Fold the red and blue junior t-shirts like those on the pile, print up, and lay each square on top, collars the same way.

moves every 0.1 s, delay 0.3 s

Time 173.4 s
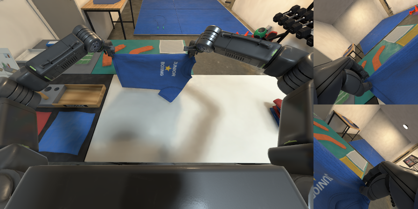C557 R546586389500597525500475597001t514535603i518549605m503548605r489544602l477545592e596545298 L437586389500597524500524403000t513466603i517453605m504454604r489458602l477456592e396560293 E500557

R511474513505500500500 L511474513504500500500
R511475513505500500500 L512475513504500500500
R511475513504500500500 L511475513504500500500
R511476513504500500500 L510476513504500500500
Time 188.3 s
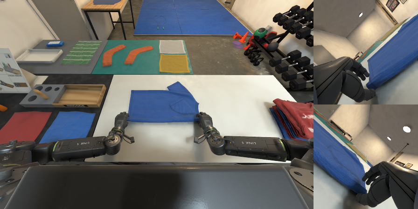C557 R562650317500588547500453588030t513518604i518561605m503561605r489561602l477563592e621578258 L453650316500588547500547412030t512482605i517440605m503440605r489439602l476437592e385593257 E500557

R500487497490500499500 L500487497490500500500m500499500
R499485500489500500500 L500485500489500500500
R500484502488500500500t500499500m500501500 L500484502488500500500t500501500i500499500r500499500l500499500
R500483504488500500500 L499483504488500500500
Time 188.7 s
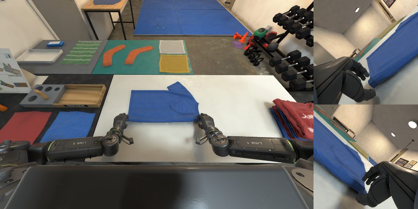C557 R562647314500592539500461592030t512518604i518561605m503561605r489561602l477563592e622574256 L453647314500592539501539408030t512482605i517440605m503439605r489439602l476437592e383591258 E500557

R500483504488500500500i500501500r500501500l500501500 L500483505488500500500
R499484505489500500500 L500484505489500500500
R499486504491500500500 L500486504491500500500
R500491503 L500491503494500500500
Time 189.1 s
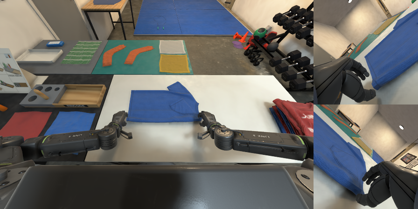C557 R562642315500597526500474597031t512517604i518561605m503561605r489561602l477563592e624569256 L453642314500597526501526403031t512483605i517439605m503439606r489438602l476437592e382587260 E500557

R500495501497500500500 L500495501
hold
hold
hold
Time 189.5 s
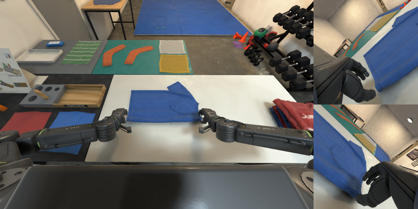C557 R562639316500598518500482598032t512517604i518562605m503561605r489562602l477564592e624567256 L453639316500598517501517402032t512483605i517439605m503439606r489438602l476437592e382584262 E500557

hold
R498499506 L500499504
R496499513 L500499509499500500500
R493498522499500500500 L500499516
R492499528498500500500 L500498520498500500500
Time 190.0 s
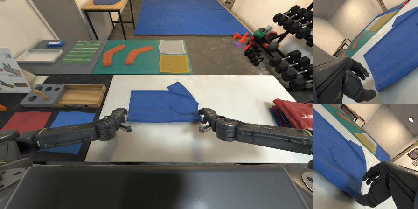C557 R562639316500599517500483599032t512517604i518562605m503561605r489562602l477564592e624567256 L453638316500598517501517402032t512483605i517439605m503439606r489438602l476437592e382584262 E500557

R490498534497500500500 L500498524498500500500
R489498539e487504531 L500498527497500500500e505496516
R488497543497500500500e484504534 L500498530
R487497546e482502536 L500497532497500499500
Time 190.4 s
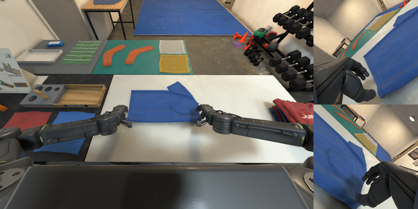C557 R560638325500599515500485599032t512517604i518562605m503561605r489562602l477564592e622569262 L453638322499599515500515401032t512483605i517439605m503439606r489438602l476437592e383584265 E500557

R486497548497500500500 L500497534497500499500
R485497550497500500500 L500497536497500500500
R485497552497500500500 L500497537497500500500
R485496553497500500500 L500497537497500500500
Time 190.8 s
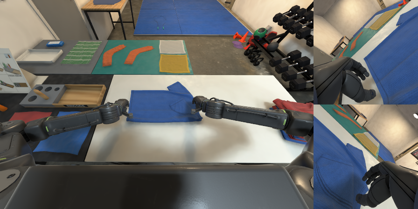C557 R556638339500599512500488599032t512517604i518562605m503561605r489562602l477564592e616570274 L453638332500599512501512401032t512483605i517439605m503439606r489438602l476437592e385583271 E500557

R485496552497500500500 L500497537497500500500
R485496552497500500500e468498536 L500497537497500500500
R485497550497500500500e466496535 L500497536497500500500
R486497549498500500500 L500497534497500500500
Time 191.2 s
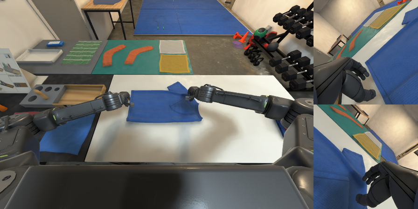C557 R551637356500600507500493600032t512517604i518562605m503561605r489562602l477564592e607571285 L453637344500600508500508400032t512483605i517439605m503439606r489438602l476437592e389583277 E500557

R487497546498500500500 L500497532497500500500
R488497543498500500500 L501497530
R490498539498500500500 L500497527498500500500e515496517
R491498535 L500498524498500500500e514495516
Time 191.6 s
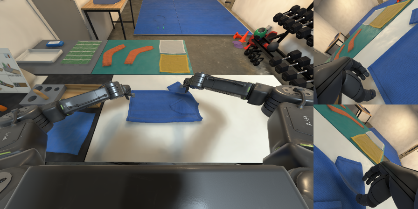C557 R546636373500600503500497600032t512517604i518562605m503561605r489562602l477564592e596570296 L453637356500600503500503400032t512483605i517439605m503439606r489438602l476437592e394582283 E500557

R492498529499500500500 L500498521
R494498523 L500498517499500500500
R496499514
hold
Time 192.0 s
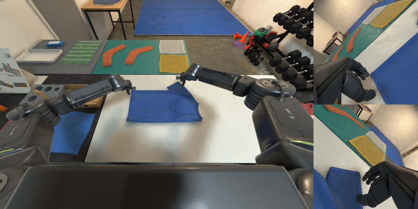C557 R542636385500600501500499600032t512517604i518562605m503561605r489562602l477564592e586570302 L453636365500600501500501400032t512483605i517439605m503439606r489438602l476437592e399581288 E500557

L501499500
R500499499500500500500
hold
hold
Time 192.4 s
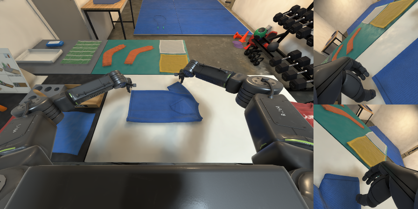C557 R541636389500600500500500600032t512517604i518562605m503561605r489562602l477564592e582570304 L453636367500600500500500400032t512483605i517439605m503439606r489438602l476437592e400581289 E500557

hold
L500499499 B503500500
B512502499
B523503499
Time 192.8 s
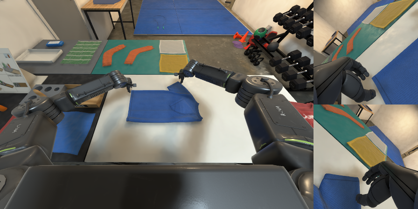C557 R541636389500600500500500600032t512517604i518562605m503561605r489562602l477564592e581570304 L453636367500600500500500400032t512483605i517439605m503439606r489438602l476437592e400581289 E500557

B527503498
B521502499
hold
hold
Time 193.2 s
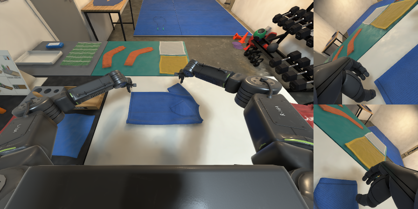C557 R541636390500600500500500600032t512517604i518562605m503561605r489562602l477564592e581571305 L453636368500600500500500400032t512483605i517439605m503439606r489438602l476437592e401581291 E500557

hold
hold
hold
hold
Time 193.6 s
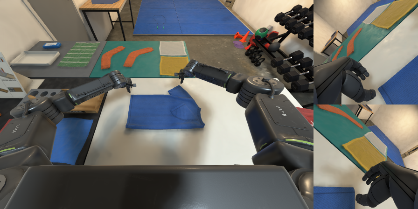C557 R541635389500600501500499600032t512517604i518562605m503561605r489562602l477564592e582570304 L453635367500600501500501400032t512483605i517439605m503439606r489438602l476437592e400581290 E500557

hold
hold
hold
hold
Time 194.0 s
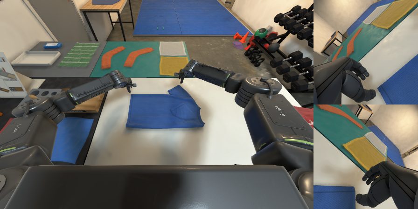C557 R541636389500600500500500600032t512517604i518562605m503561605r489562602l477564592e581570304 L453636367500600500500500400032t512483605i517439605m503439606r489438602l476437592e401581289 E500557

hold
R500503500 L500503500
R500505501 L500505500
R500509501499500500500 L501509500499500500500
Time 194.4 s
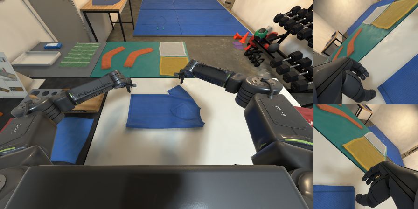C557 R541636389500600500500500600032t512517604i518562605m503561605r489562602l477564592e581570304 L453636367500600500500500400032t512483605i517439605m503439606r489438602l476437592e400581290 E500557

R500511502 L501512500
R500514502498500500500 L501514501498500500500
R499515502r500499500 L501516501
R499516502i500499500 L501516501498500500500
